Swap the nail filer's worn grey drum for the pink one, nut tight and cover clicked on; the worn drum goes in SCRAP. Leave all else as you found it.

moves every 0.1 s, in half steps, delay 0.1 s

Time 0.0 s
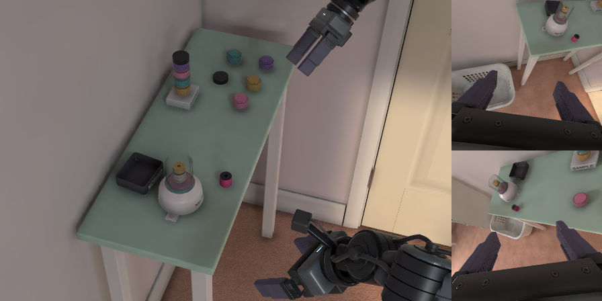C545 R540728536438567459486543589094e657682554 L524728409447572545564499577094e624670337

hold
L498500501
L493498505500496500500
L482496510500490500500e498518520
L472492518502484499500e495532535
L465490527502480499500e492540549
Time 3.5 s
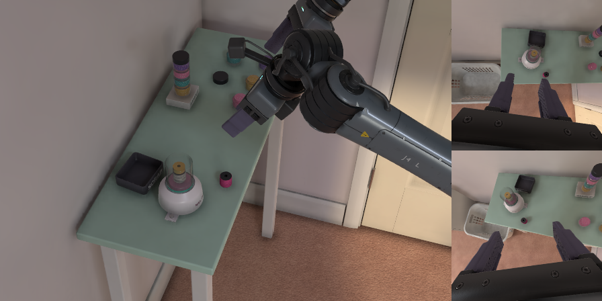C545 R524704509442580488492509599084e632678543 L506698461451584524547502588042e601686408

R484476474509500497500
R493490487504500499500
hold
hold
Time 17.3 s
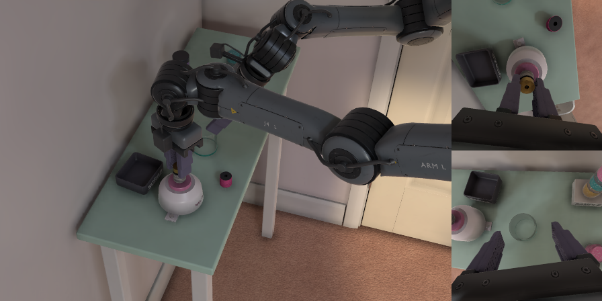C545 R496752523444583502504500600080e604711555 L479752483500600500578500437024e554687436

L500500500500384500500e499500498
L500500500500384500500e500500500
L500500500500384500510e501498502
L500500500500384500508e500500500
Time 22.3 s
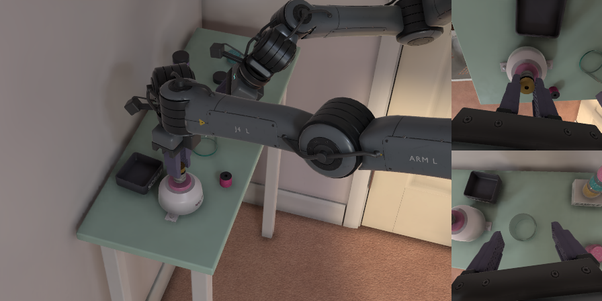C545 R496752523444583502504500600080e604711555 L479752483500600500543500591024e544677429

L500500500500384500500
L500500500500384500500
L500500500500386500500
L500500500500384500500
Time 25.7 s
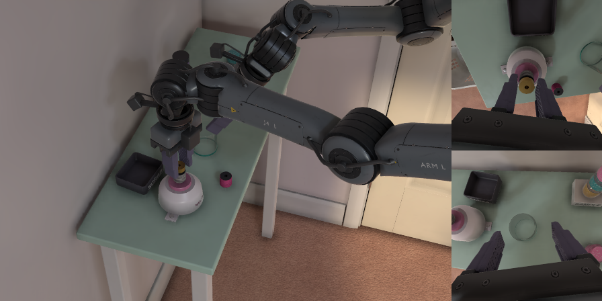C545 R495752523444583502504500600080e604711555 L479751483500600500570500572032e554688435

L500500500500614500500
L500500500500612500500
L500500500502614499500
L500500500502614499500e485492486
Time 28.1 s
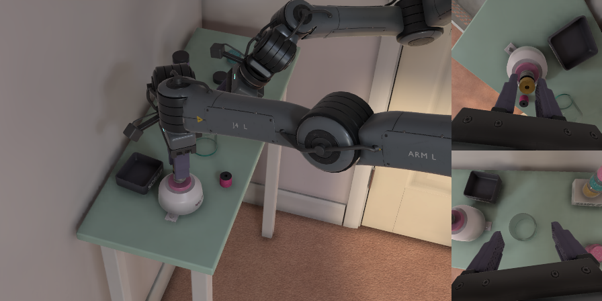C545 R496752523444583502504500600080e605711555 L479752483500600500479500598032e542674430

L500500500500616500500e500500500
L498498501500614500500e499500498
L499500498500608500468e499500496
L500500500500574500500
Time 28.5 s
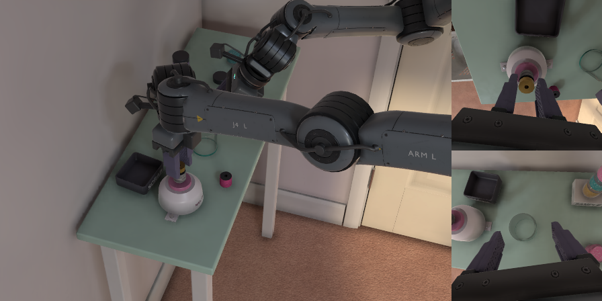C545 R496752523444583502504500600080e605712555 L479752483500600500562500578032e542674430

L500500500500536500500
L500500500500512500500
L500500500502494499500
L500500500502450499500
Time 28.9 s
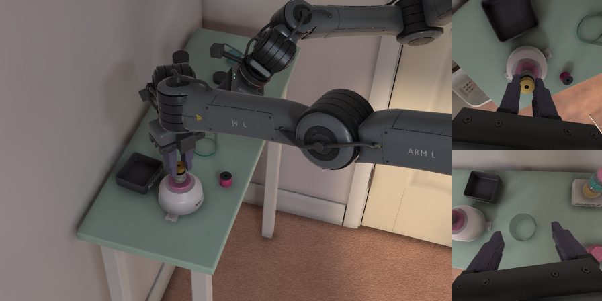C545 R496752523444583502504500600080e605711555 L479752483500600500586500551023e542673430

L500500500500406500500
L500500500500388500500e515540495
L500500500500386500500
L500500500500384500500
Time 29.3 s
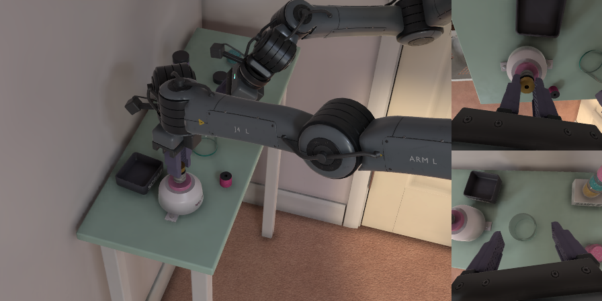C545 R496752523444583502504500600080e605711555 L479752483500600500542500591023e544678429

L500500500500384500500
L500500500500384500500
L500500500500384500500
L500500500500386500500
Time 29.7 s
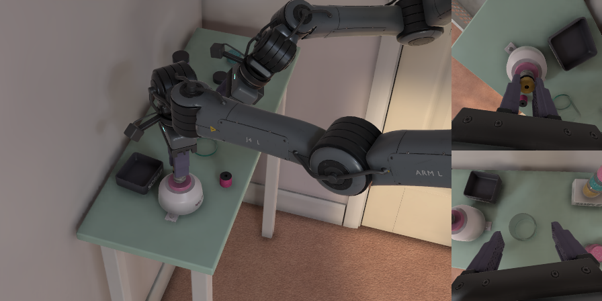C545 R496752523444583502504500600080e605711555 L479752483500600500455500590023e549686429

L500500500500386500500
L500500500500384500500
L500500500500384500500
L500500500502386499500
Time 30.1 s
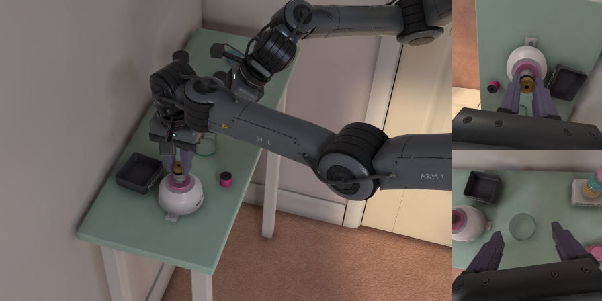C545 R496752523444583502504500600080e605711555 L479751483500600500402500521023e553690431

L500500500502386499500
L500500500500384500500e502480525
L500500500500384500500e500478523
L500500500500384500500e499490509
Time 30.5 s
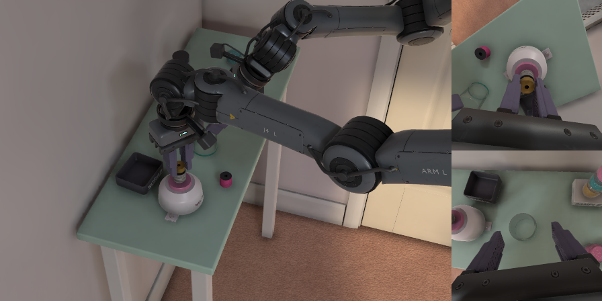C545 R496752523444583502504500600080e605711555 L479751483500600500422500437023e554689434

L500500500500386500500e499496503
L500500500500386500500e500500500
L500500500500386500500e499502498
L500500500502384499500e500502500
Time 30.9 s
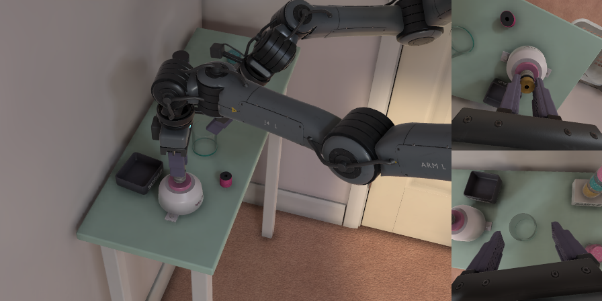C545 R496752523444583502504500600080e605711555 L479751483500600500500500400023e554687436

L500500500502384499500e500500500
L500500500500384500500e500500500
L500500500500384500500e500500500
L500500500500384500500e500502500
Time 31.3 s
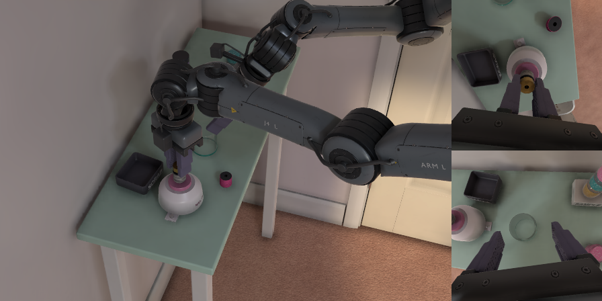C545 R496752523444583502504500600080e605711555 L479751483500600500578500437023e554687436

L500500500500384500500e500500500
L500500500500384500500e500500500
L500498500500384500510e499500498
L500498500500384500509e499502498
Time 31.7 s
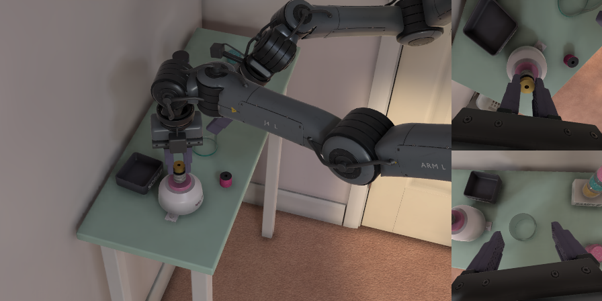C545 R496752523444583502504500600080e605711555 L479751483500600500598500521023e554687436

L500498500500392500500e501498502
L500500500500432500500
hold
L500500500
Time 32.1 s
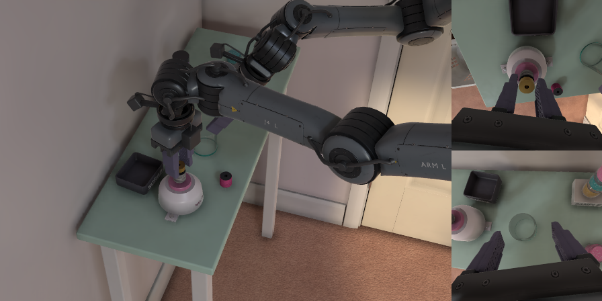C545 R496752523444583502504500600080e605711555 L479751483500600500559500581032e554687436

hold
hold
hold
L500500500500548500500
L500500500500598500500
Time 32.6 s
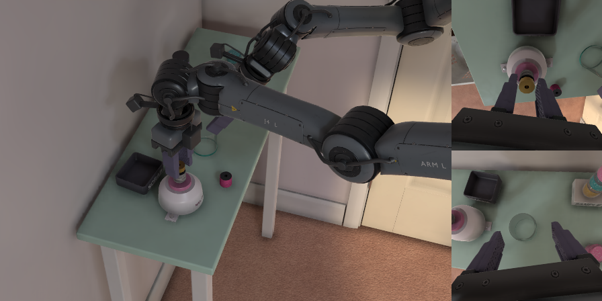C545 R496752523444583502504500600080e605711555 L479751483500600500562500578032e554687436

L499500498500614500500
L500500500500614500500
L500500500500614500500
L500500500502614499500
